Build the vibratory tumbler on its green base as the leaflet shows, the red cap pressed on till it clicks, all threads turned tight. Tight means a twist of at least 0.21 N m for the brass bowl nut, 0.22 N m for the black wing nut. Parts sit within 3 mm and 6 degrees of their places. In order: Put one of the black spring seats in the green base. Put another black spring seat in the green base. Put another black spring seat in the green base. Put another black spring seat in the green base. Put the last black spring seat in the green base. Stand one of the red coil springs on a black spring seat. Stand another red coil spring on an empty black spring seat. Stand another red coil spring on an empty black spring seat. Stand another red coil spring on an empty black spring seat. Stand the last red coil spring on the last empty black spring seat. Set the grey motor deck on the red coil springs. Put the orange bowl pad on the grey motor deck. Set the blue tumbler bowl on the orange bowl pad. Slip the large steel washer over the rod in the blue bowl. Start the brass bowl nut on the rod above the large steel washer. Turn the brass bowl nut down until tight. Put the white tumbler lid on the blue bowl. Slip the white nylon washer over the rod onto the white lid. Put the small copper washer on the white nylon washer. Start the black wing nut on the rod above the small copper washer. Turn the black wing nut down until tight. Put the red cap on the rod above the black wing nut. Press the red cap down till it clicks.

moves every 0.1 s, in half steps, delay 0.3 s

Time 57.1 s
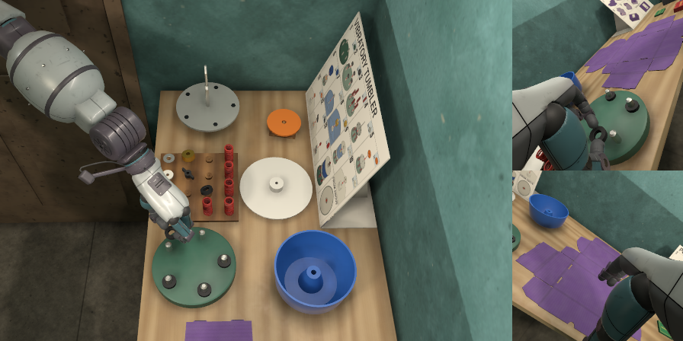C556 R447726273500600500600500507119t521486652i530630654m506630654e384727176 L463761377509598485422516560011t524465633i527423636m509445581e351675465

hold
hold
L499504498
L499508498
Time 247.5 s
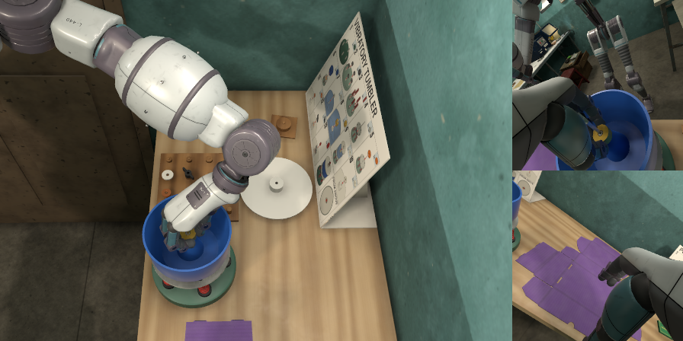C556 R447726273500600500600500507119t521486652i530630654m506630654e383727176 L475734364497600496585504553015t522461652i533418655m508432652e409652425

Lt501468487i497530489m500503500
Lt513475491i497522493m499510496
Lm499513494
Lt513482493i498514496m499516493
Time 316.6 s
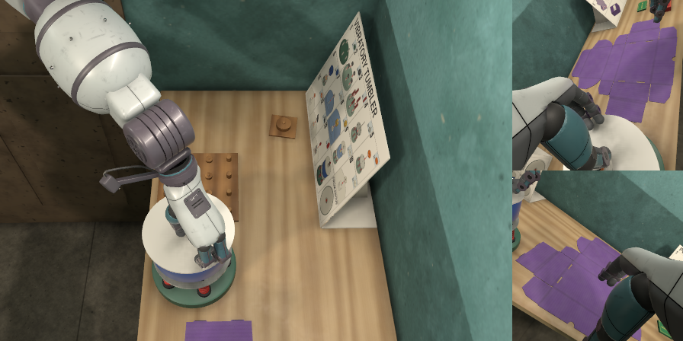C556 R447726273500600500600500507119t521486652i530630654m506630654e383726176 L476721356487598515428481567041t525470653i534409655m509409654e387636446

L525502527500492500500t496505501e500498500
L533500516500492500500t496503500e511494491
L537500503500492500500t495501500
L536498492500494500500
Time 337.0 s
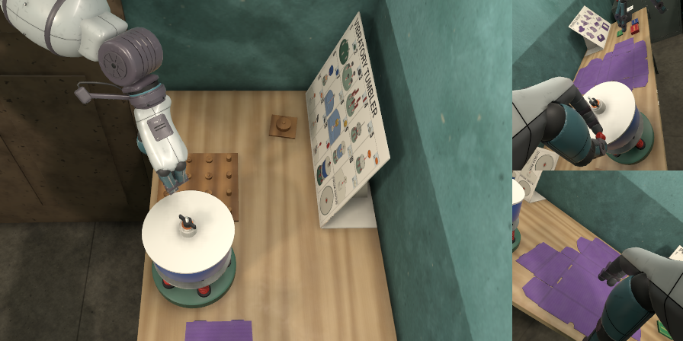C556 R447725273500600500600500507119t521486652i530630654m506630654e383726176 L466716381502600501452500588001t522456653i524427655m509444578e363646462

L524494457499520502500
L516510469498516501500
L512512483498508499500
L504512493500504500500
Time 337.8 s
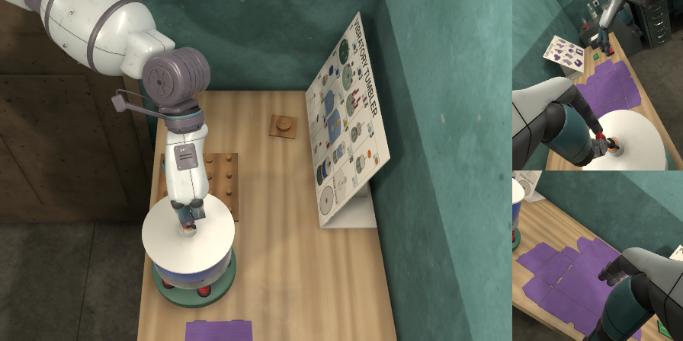C556 R447726273500600500600500507119t521486652i530630654m506630654e383726176 L475712365501600500477500597001t522456653i524427655m509444578e380646453

L500506500501500498500
L500508500
L500506500
hold
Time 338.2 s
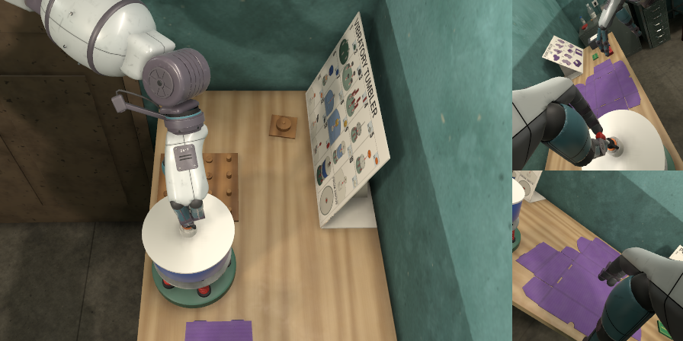C556 R447726273500600500600500507119t521486652i530630654m506630654e383726176 L475712365502600500477500597001t522456653i524427655m509444578e379647453

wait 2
L500502500
L500508500
L500512500
L500512500
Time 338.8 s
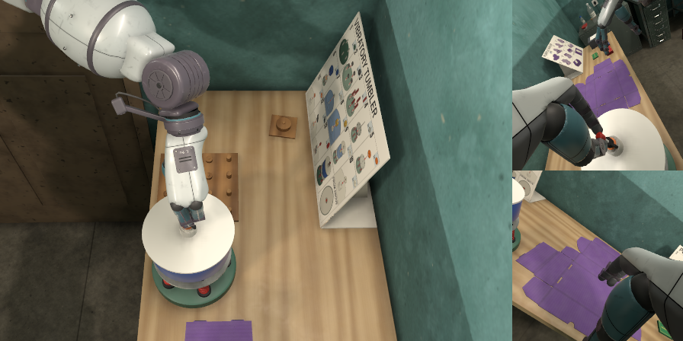C556 R447726273500600500600500507119t521486652i530630654m506630654e383726176 L475713365502600500477500597001t522456653i524427655m509444578e379647453

L500510500
hold
hold
L500502500
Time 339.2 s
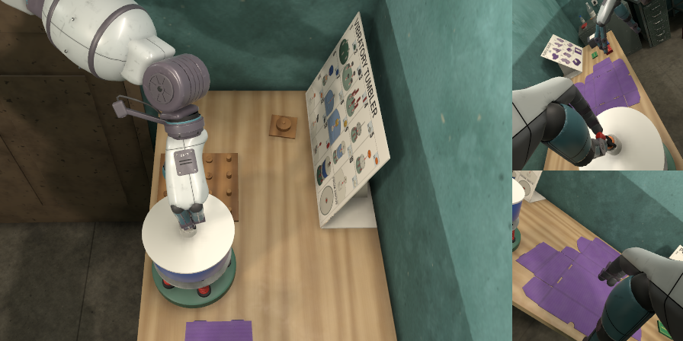C556 R447726273500600500600500507119t521486652i530630654m506630654e383726176 L475715365502600500477500597001t522456653i524427655m509444578e379648453

hold
hold
hold
Lt501497499i501503499
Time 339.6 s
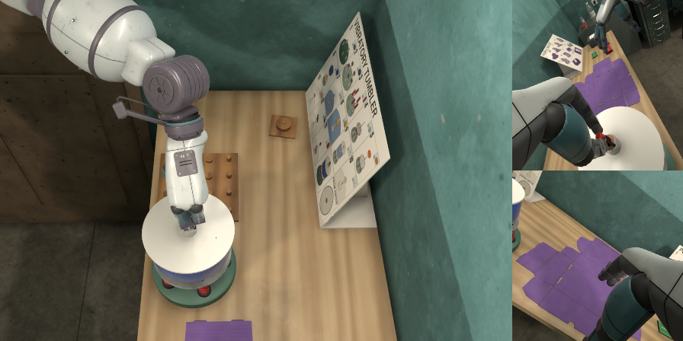C556 R447726273500600500600500507119t521486652i530630654m506630654e383726176 L475715365502600500477500597001t522457653i524427655m509444578e379648453

Lt500501500i500501500
Li500499500
hold
Lt500501500i500499500
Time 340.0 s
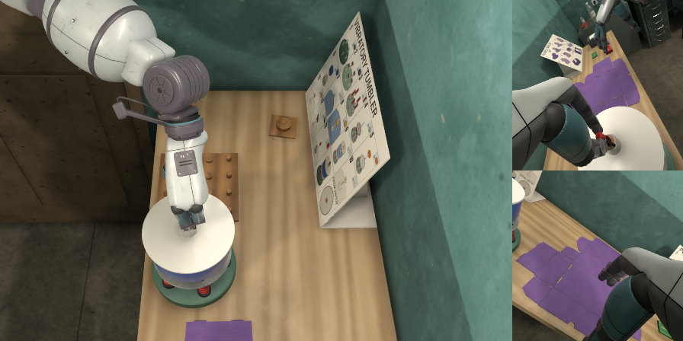C556 R447726273500600500600500507119t521486652i530630654m506630654e383726176 L475715365502600500477500597002t522457653i524427655m509444578e379648453

Li499498500
Lt500504500i499495500
Li499496500
Lm500500502
Lt500502500i500499500m500503506
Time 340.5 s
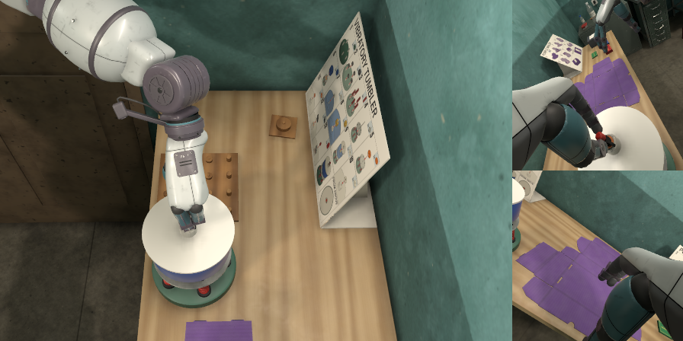C556 R447726273500600500600500507119t521486652i530630654m506630654e383726176 L475716365502600500477500597004t521459653i524425655m509444578e379648453

L500492500m500502510
L500482500m500501505e500486500
L500474500m500502505
L500476500m500501504
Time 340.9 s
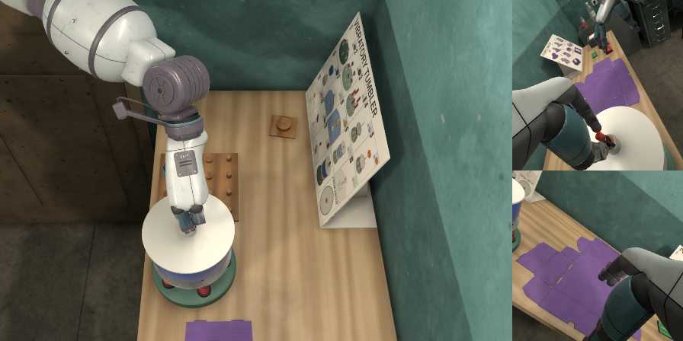C556 R447726273500600500600500507119t521486652i530630654m506630654e383726176 L475716365502600500477500597008t521462653i523421655m509446582e379648453

L500482500
hold
Lm500499502
Lm500499502
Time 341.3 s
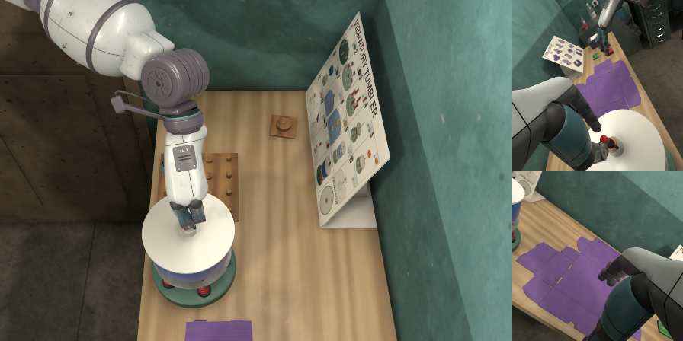C556 R447725273500600500600500507119t521486652i530630654m506630654e384727176 L475711365503600500477500597008t521463653i523421655m509448589e379646453

hold
Lt505499501i500496501m500499502
Lt534485497i499477501m499500517
Lt557462482i504433489m497465555
Lt557441462i510416472m495401554
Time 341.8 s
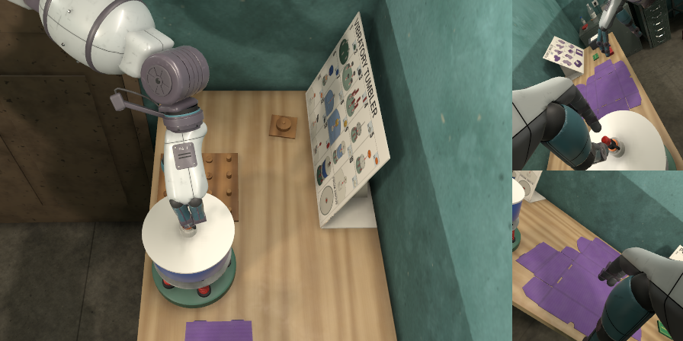C556 R447726273500600500600500507119t521486652i530630654m506630654e384727176 L475710365502600500477500597009t522463653i523420655m509446592e379646453

Lt528432448i512431466m497375519
Lt498443453i511465474m501404484
Lt489467472
Lt492489491i501501501m502491493
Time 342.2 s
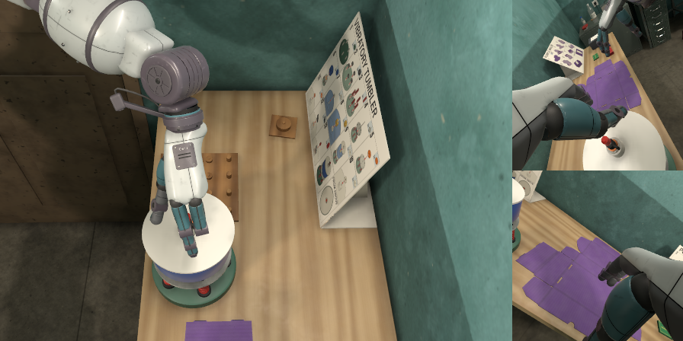C556 R447726273500600500600500507119t521486652i530630654m506630654e384727176 L475710365502600500477500597039t589407619i531336633m504358654e379646453

Lt497508508i493528523m499524514
L500500500t492527517i488568536m499582519
Lt478543516i490601527m501618480
Lt463552502i497586509m503596448
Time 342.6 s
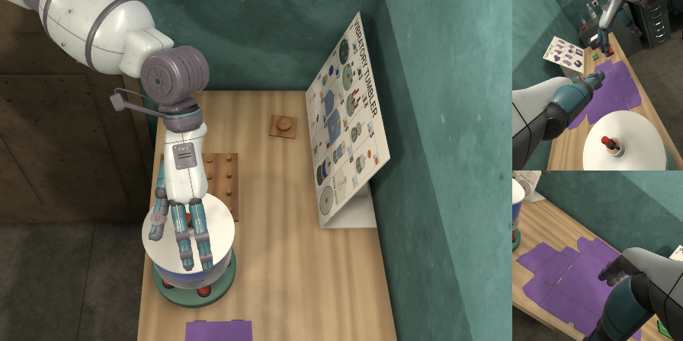C556 R447726273500600500600500507119t521486652i530630654m506630654e384727176 L475710365502600500477500597029t578377595i535331629m506323638e379646453

Lt464545493i501551497m503546447
Lt476527491
Lt488513495i500505498m501503491
Lt492503495m500500494
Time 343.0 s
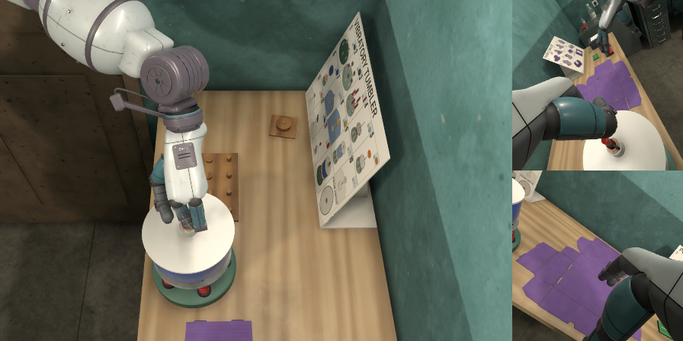C556 R447726273500600500600500507119t521486652i530630654m506630654e384727176 L475710365502600500477500597000t544431607i525435655m508444604e379646453

L500494500498500501500i501504499
L501480502493500502500t497499497i500501500
L501476504485500502500t499498497
L500484506474500503500t499499497
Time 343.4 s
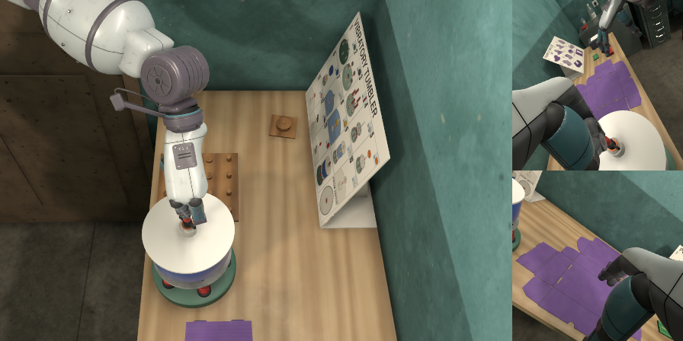C556 R447726273500600500600500507119t521486652i530630654m506630654e384727176 L475710365502600500477501597000t532447603i526440654m509446593e379646453

L501494509468500503500t499499498i500501500
L503496511468500503500e482530511
L501496509474500503500
L503496505479500502500
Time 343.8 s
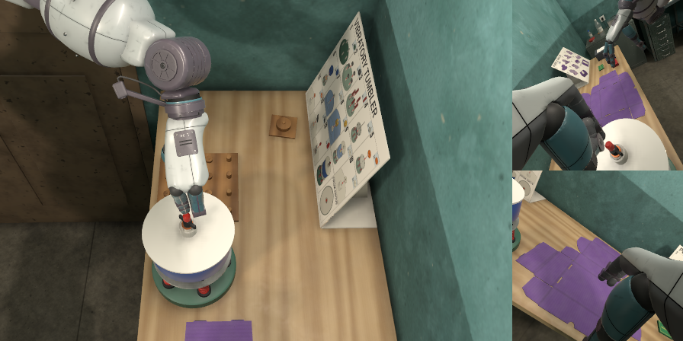C556 R447726273500600500600500507119t521486652i530630654m506630654e383727176 L475706365500599484477516596000t530446601i526440654m509445593e376650455

L500504500485500502500
L500510500489500501500
L501510502
L501508502
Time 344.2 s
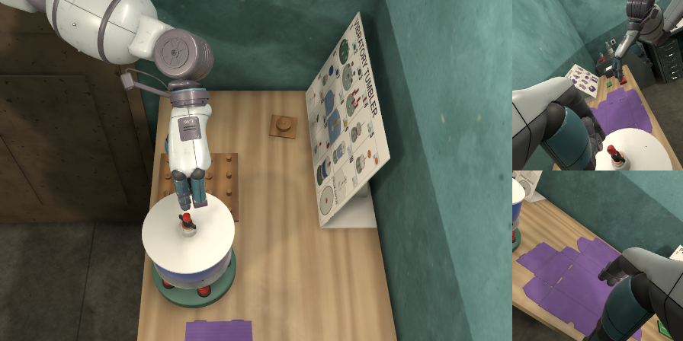C556 R447726273500600500600500507119t521486652i530630654m506630654e383726176 L476705366499595468477531592000t530446600i526441654m509445593e374655457

hold
hold
hold
L498512499
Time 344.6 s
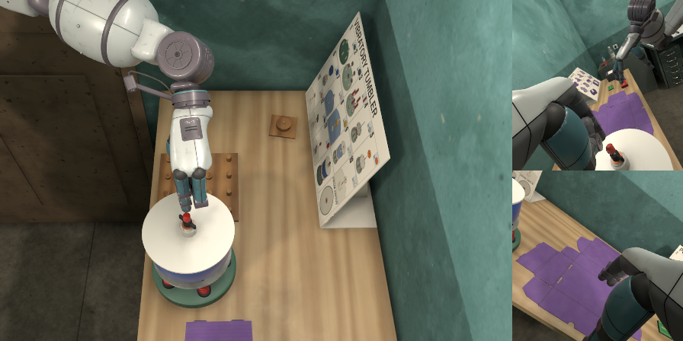C556 R447726273500600500600500507119t521486652i530630654m506630654e383726176 L476707366499594466477533592000t530446600i526440654m509445593e373656457

L498524499
L498526499
L500518500
L500514500
L500512500
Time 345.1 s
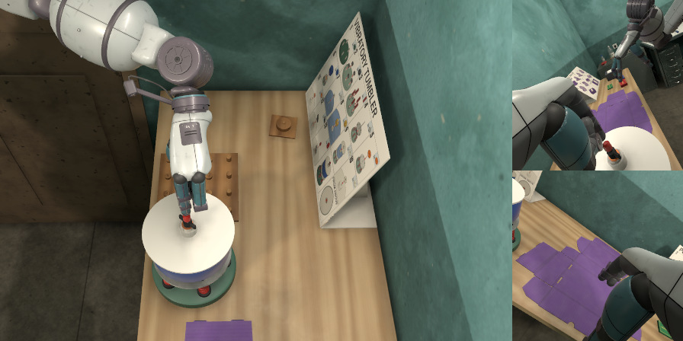C556 R447726273500600500600500507119t521486652i530630654m506630654e383726176 L475710366499594466477533592000t530446600i526440654m509445593e373658457

L501510498i500501500
L500512500
L500516500i500499500
L500520500i500499500
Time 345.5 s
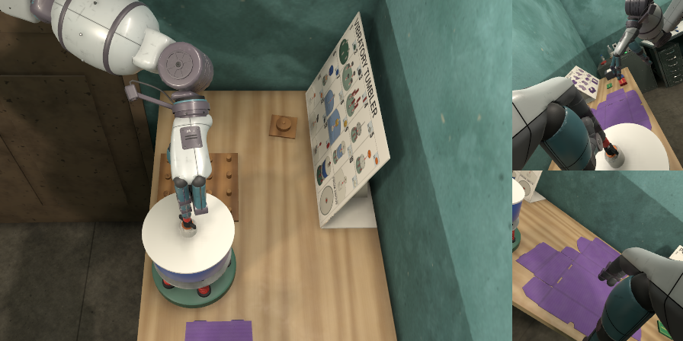C556 R447725273500600500600500507119t521486652i530630654m506630654e383726176 L475712366499594466477533592000t530446600i526441653m509445593e374659457

hold
Li500498501
hold
hold
L501510498e502494501
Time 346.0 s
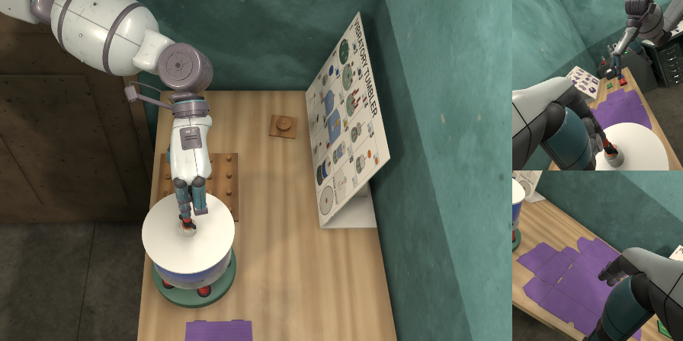C556 R447726273500600500600500507119t521486652i530630654m506630654e383726176 L475713366499594466477533591000t529446600i526441653m509445593e373659457

L501504498i499499500
L501496498
L500488500
L500480500i499498501
L500474500
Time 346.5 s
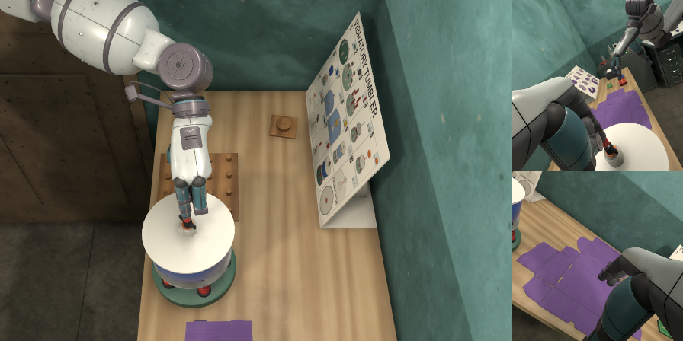C556 R447726273500600500600500507119t521486652i530630654m506630654e384727176 L475713366499594466477533592000t530446600i526441653m509445593e374658457

L500478500i500499500
L502484501i500501500
hold
hold
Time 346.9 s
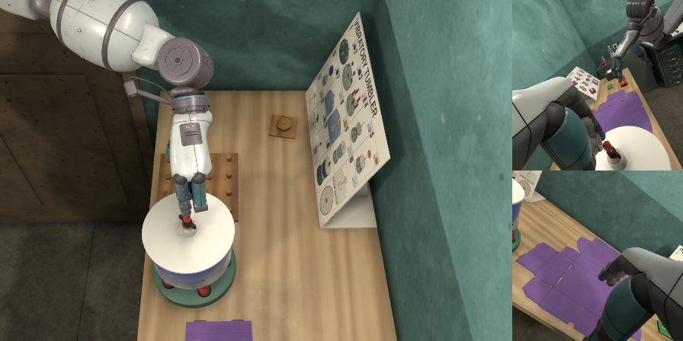C556 R447725273500600500600500507119t521486652i530630654m506630654e384727176 L475708366499594466477533592000t530446600i526439654m509445593e373657457

hold
hold
hold
L500500500t500499509i499490503
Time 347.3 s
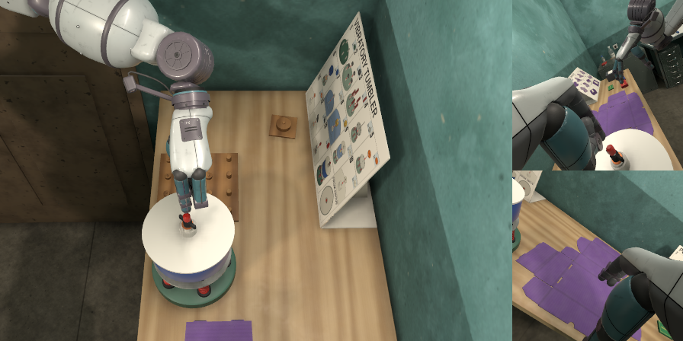C556 R447726273500600500600500507119t521486652i530630654m506630654e384727176 L476707366499594466477533592000t530446600i526440654m509445593e373657457

Lt497508533i496467505
Lt494536551i496445502
Lt493560542i497446497
Lt495559520i499458494
Lt498535502
Lt499514498i500489497
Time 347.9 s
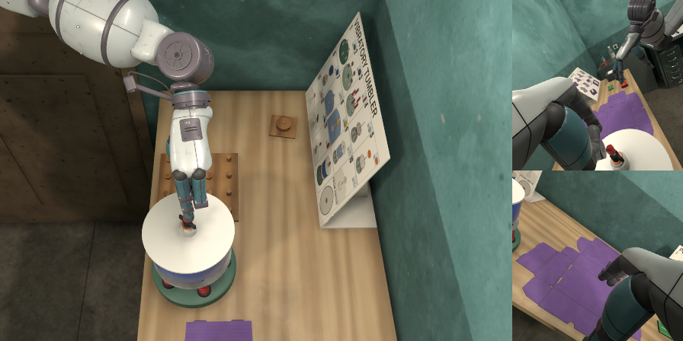C556 R447726273500600500600500507119t521486652i530630654m506630654e384727176 L476707366499594466477533592020t525464643i522401659m509445593e374657457

Lt499505499
Lt499499500i500501500
L498502499502500501500t500493501i500504501
L499502498508500500500t500490501i500507502
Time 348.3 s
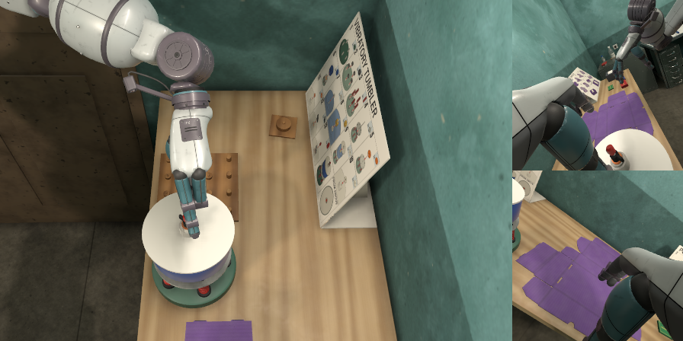C556 R447726273500600500600500507119t521486652i530630654m506630654e384727176 L476707366499594466477533592083t522512653i521371653m509445593e374657457

L499504496515500498500t500489500i500509501
L499504496518500497500t500489500i500510501
L499504496519502500500t500489500i500510500e511472493
L497504495519502500500t500489500i500510500
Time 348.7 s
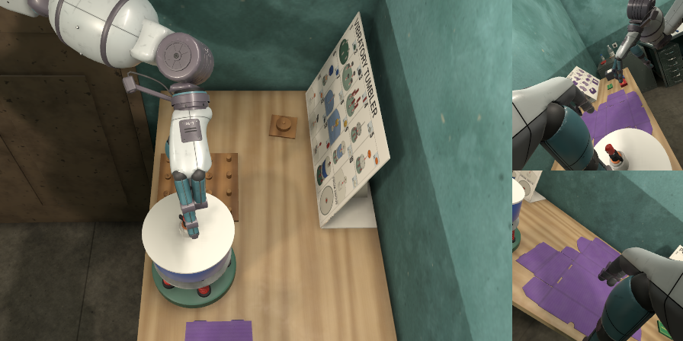C556 R447726273500600500600500507119t521486652i530630654m506630654e384727176 L476707366499595470477529593073t521504653i522376654m509445593e374655456

L500502494520500498500t500489500i500511500
L499508496520500498500t500489500i500511500
L499504496517500499500t500490500i500511500
L497504495517502499500t500491500i500511500
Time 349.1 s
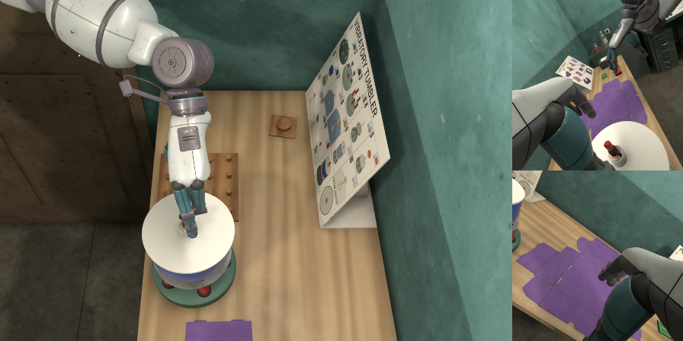C556 R447725273500600500600500507119t521486652i530630654m506630654e383726176 L475708366500599483478517596052t521490653i522390655m509445593e376650455

L499502496515502498500t500492500i500511500
L499502496511500499500t500491500i501511500
L501502498506500500500t500491500i501511500
L500500500502500499500t500491500
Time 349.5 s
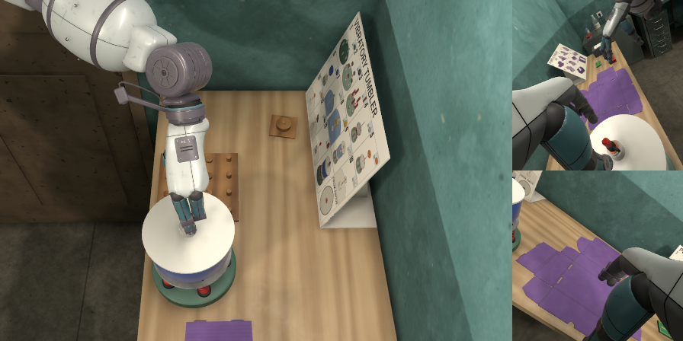C556 R447726273500600500600500507119t521486652i530630654m506630654e383726176 L475709365501600496478504598033t521479653i522404655m509445593e379647453

Lt500496500i500506500
Lt500497500i500505500
Lt500500499i500502500
Lt501496499i501505499m500500498
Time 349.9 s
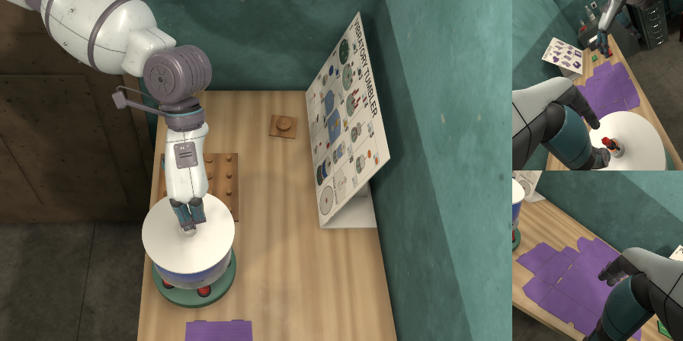C556 R447726273500600500600500507119t521486652i530630654m506630654e383726176 L475710365501600500478501598017t521468653i523416655m509446593e379646453

L500504500t500499500i500501500m500500501
L500516500i500502499m500500501
L500526500t500497499i500504499m500500499e502502499
L500526500t500499500i500499500m499500500
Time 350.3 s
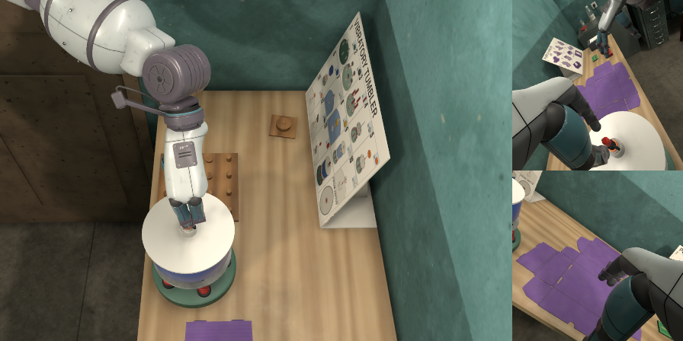C556 R447726273500600500600500507119t521486652i530630654m506630654e383726176 L475710365502600500478501598012t522466653i523420655m509445592e379646453

L500518500t500498500i500501500m500500499
Lt500496500i500503500m500500498
L500502500t500501501i500497501m500500499
Lt500501501i500497501m500500501
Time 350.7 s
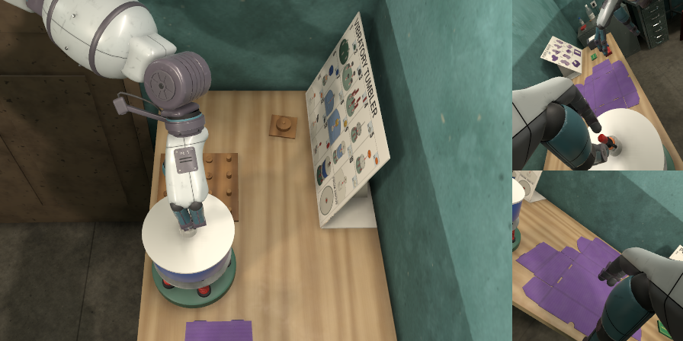C556 R447726273500600500600500507119t521486652i530630654m506630654e383727176 L475714365501600500478501598010t522464653i523422654m508446592e380647453

Lt500502500
Lt500497500i500503500
Lt500494500i500506500
hold
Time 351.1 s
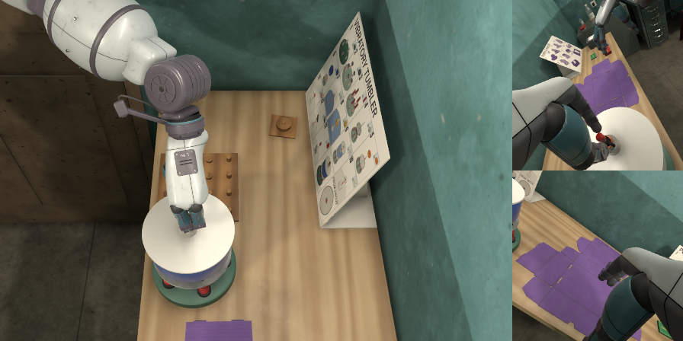C556 R447726273500600500600500507119t521486652i530630654m506630654e383727176 L475715365502600500478501598011t522464654i524420655m508446592e380647453

Lt500495500i501506500
Lt500495500i501506500
Lt500497500i500501500
Lt500496498i500504498
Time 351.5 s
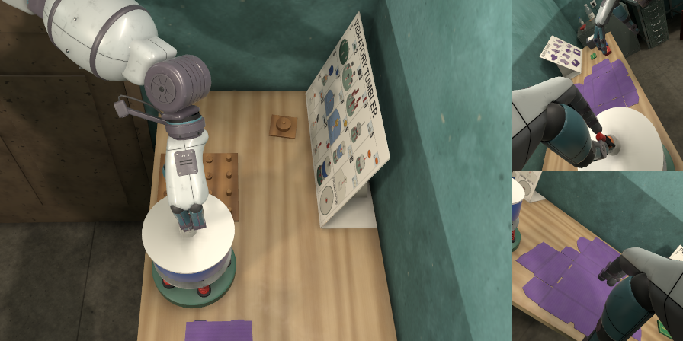C556 R447726273500600500600500507119t521486652i530630654m506630654e383727176 L475715365502600500478501598003t522459654i524425655m508446593e380647453

Lt500493497i501507497m500500496
Lt501492497i502509497
L500498500m500500496
L500494500m500500496
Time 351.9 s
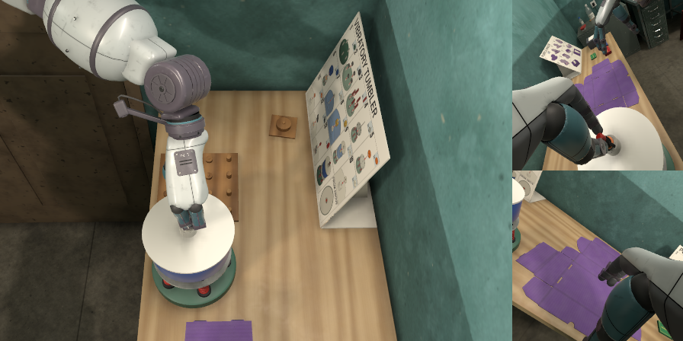C556 R447726273500600500600500507119t521486652i530630654m506630654e383727176 L475715365502600500478501598001t522457653i524427655m508446593e380647453

L500492500m500500496
Lm500500496
Lm500500496
hold
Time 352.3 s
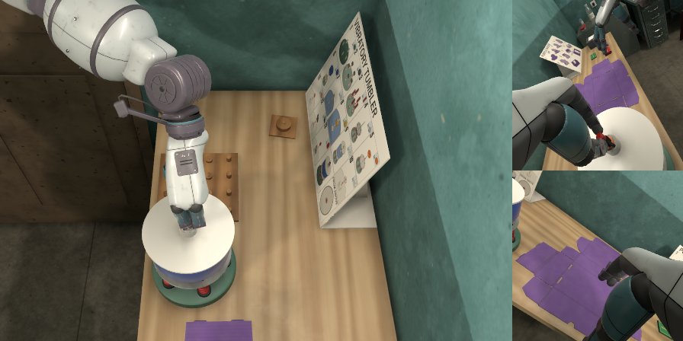C556 R447726273500600500600500507119t521486652i530630654m506630654e383727176 L475715365501600500478501598000t522457653i525427655m508445587e380647453

Lm500500496
hold
Lt500495499i500505499
Lt500499500i500501500m500500501
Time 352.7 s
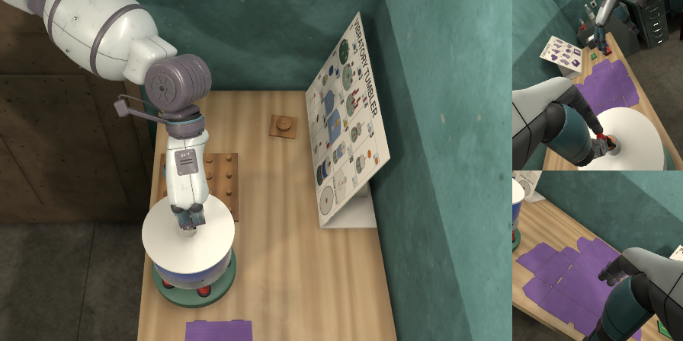C556 R447726273500600500600500507119t521486652i530630654m506630654e383727176 L475715365502600500478501598000t522457653i525427655m508445582e380647453

Lt500501500i500499500m500500502
hold
Lt500501500i500499500
Lt500501500
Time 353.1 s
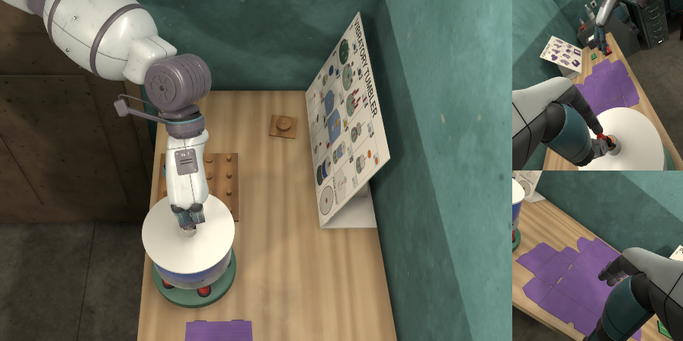C556 R447726273500600500600500507119t521486652i530630654m506630654e383726176 L475714365502600500478501598001t522458653i524427655m509445581e380647453

Lt500504500i499496500
Lt500506500i499494500m500501504
Lt500505500m500502505
Lm500503505
Lm500501504
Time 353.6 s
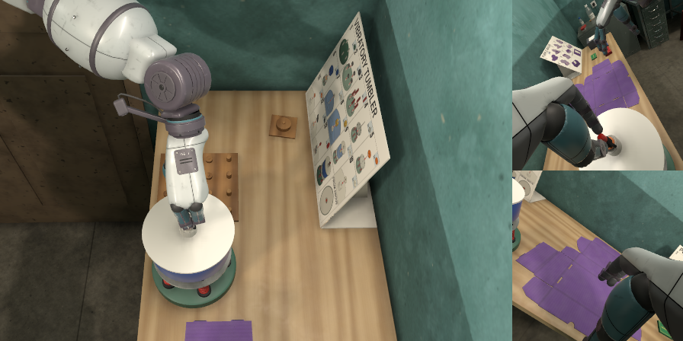C556 R447726273500600500600500507119t521486652i530630654m506630654e383727176 L475714365502600500478501598006t521461653i524424655m509445582e380647453

hold
L500494500m500500503
L500478500m500499503
L497460503
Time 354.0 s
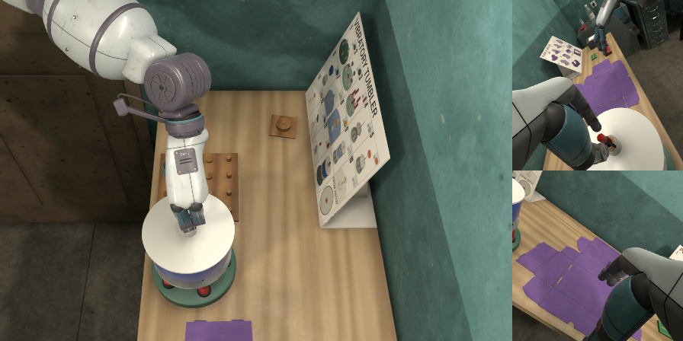C556 R447726273500600500600500507119t521486652i530630654m506630654e383727176 L475714365502600500478501598010t521464653i523419655m509448588e380647453

L486446506
L473438513m500499502e473472515
L453438525
L436446533m500499501
